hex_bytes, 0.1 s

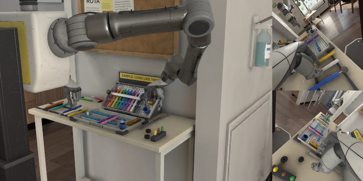R 73 429 1345, 0 100 0, -80 0 59, 22, tips 14 25 134, 17 78 135, 7 47 80, -11 44 71. L -350 497 1616, 5 100 -5, -78 7 62, 4, tips 16 -34 135, 18 -62 136, 7 -48 68, -11 -46 60. Camera 545, 0 25 97, 100 1 0

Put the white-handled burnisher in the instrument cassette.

800800800800800800CAF8008008008008008008008008008008008008077FC82E800800800F7480A7E67FF7F27D080580180786B80081A866
